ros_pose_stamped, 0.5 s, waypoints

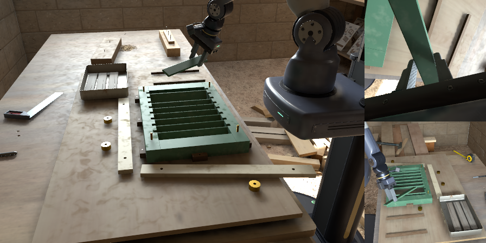R 340 -323 137, 28 -34 -90, 57 -69 44, 35. Base. Camera 564 835 520, -13 -87 -48, -99 15 0
pose: {position: {x: 0.3399, y: -0.3235, z: 0.1367}, orientation: {x: 0.917, y: 0.330, z: 0.075, w: 0.213}}
gripper: {position: 0.0347}
base: {forward: 0.0000, left: 0.0000, turn_left: 0.000}

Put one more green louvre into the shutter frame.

pose: {position: {x: 0.3429, y: -0.3162, z: 0.1366}, orientation: {x: 0.919, y: 0.316, z: 0.077, w: 0.222}}
gripper: {position: 0.0006}
